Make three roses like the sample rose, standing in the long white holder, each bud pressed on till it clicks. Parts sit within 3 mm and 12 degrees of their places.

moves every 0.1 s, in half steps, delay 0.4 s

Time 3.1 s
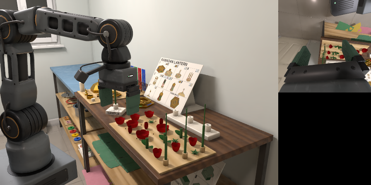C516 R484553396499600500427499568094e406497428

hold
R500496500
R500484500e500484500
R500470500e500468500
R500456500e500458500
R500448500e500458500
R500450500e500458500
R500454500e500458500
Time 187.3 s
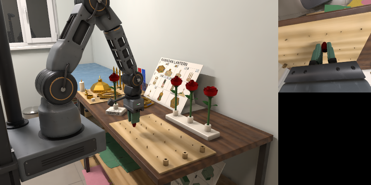C516 R494599484499600500450500586016e459477459

R588442491
R588440491
R590440494
R590440494500500498500
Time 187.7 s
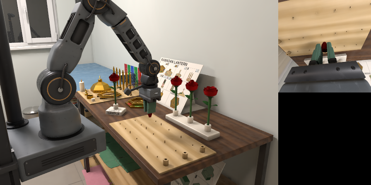C516 R513587483499600500450499586016e461477455

R588442493
R588442491
R590442494
R590442494
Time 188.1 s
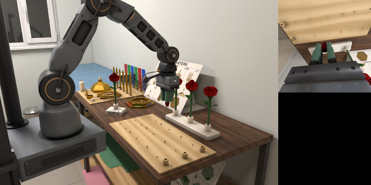C516 R532574482499600500450499586016e466479453

R590442494
R588448493
R584464493
R574484495
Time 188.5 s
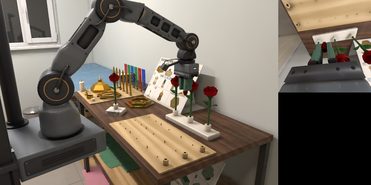C516 R551562480500600500450499586016e475485453

R550502498
R526512499
hold
R502504500
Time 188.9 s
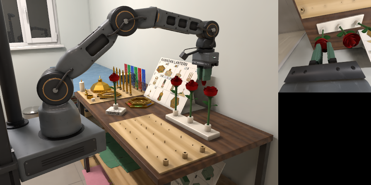C516 R569554478500600500450499586016e488498454

hold
hold
R500506502
R502514502
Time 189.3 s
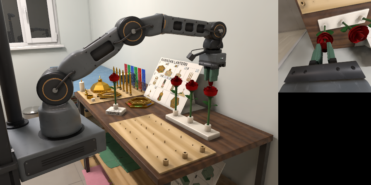C516 R572555478500600500450500586016e491502454

R502520502
R500522502
R500522500
R500522500
R500518500
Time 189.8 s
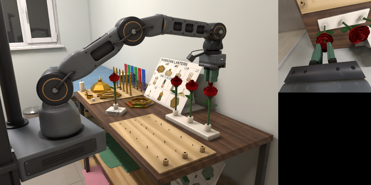C516 R572557479500600500450500586016e491503455

R500514500
R500516500
R500520500
R500520500498500502500
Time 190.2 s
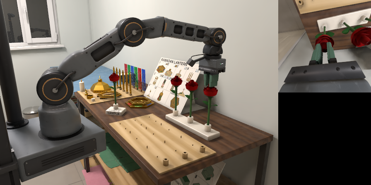C516 R572562479500600500450500586016e491503455

R500516500
R500510500
R500504498
R500496498
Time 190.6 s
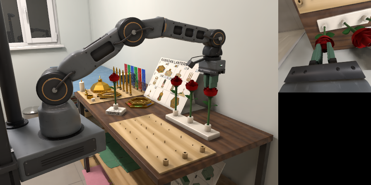C516 R572562479501600501450500586016e491503455

R500490500
R500490500
R500494500
hold
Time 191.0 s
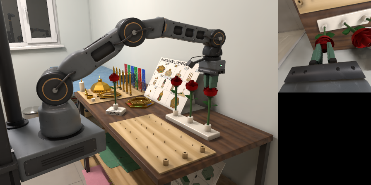C516 R572562479500600500450500586016e491503455

hold
R500506500
R500510500500500500512
hold
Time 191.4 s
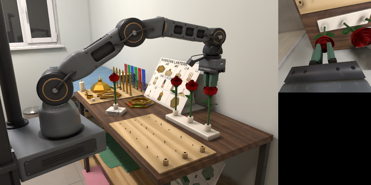C516 R572561479500600500450500586016e491503455

hold
hold
hold
hold
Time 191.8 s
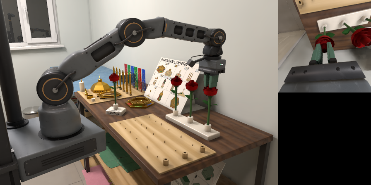C516 R572562479500600500450500586016e491504455

hold
hold
R500488500
R498472500
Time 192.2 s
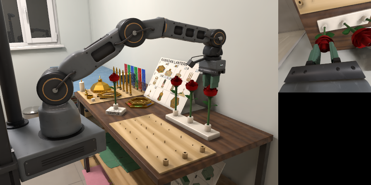C516 R572562479500600500450500586028e491504455

R490450498
R478436493500500500540
R451438484500500500540
R423452477500500500540
R411462472500500500540
R417468475500500500534
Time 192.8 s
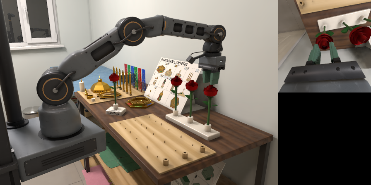C516 R571555478500600500450500586028e489500454

R439478482
R462486489
R482494495
hold
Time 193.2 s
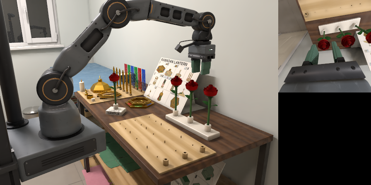C516 R555545474500600500450500586050e473482449

hold
hold
hold
hold
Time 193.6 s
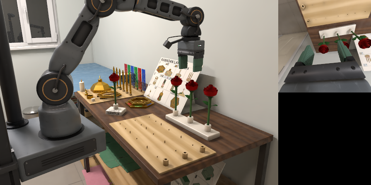C516 R548542472500600500450500586070e468479448

hold
hold
hold
hold
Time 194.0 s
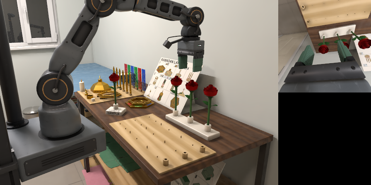C516 R548542472500600500450500586070e468479448

hold
hold
hold
hold
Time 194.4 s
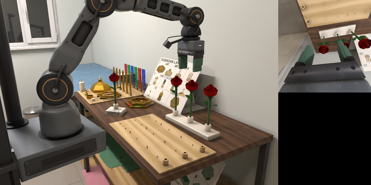C516 R548542472500600500450500586070e468479448

done
